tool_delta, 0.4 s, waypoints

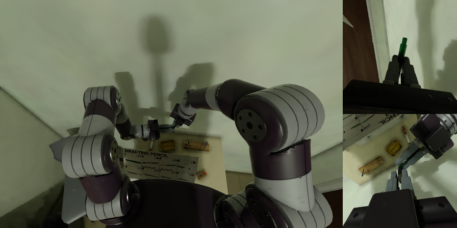R 27 542 382, -24 95 20, -88 -30 36, 11. L 1 610 398, 95 21 24, -18 -25 95, 12. Base. Camera 972, 0 78 63, 100 0 0

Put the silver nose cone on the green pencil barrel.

R500500504500500502497 L500500500500500500488 B500500500
